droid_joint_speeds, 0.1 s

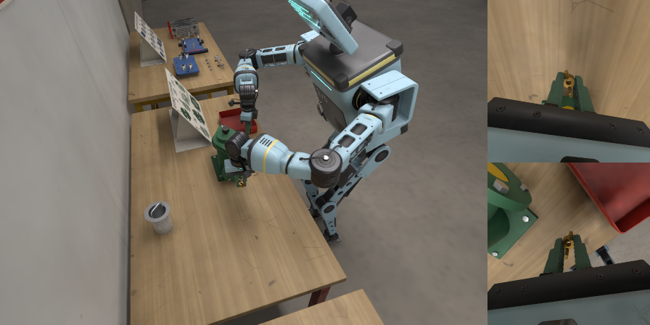R joints 103 36 -87 113 -102 90 106, 440 -135 874, 1 -1 -100, -48 -87 1, 17. L joints 102 32 -82 83 -101 90 131, 569 191 870, -1 0 -100, 99 -16 -1, 17. Torso joints 419. Base. Camera 729 922 1703, -17 -70 -69, -96 28 -5

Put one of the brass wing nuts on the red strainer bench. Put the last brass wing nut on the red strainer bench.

[-0.37, 0.00, -0.21, -0.11, -0.44, -0.30, -0.03, 1.00, -0.30, -0.05, -0.10, -0.22, -0.20, -0.34, -0.13, 1.00, 0.000, 0.000, 0.000, 0.00]
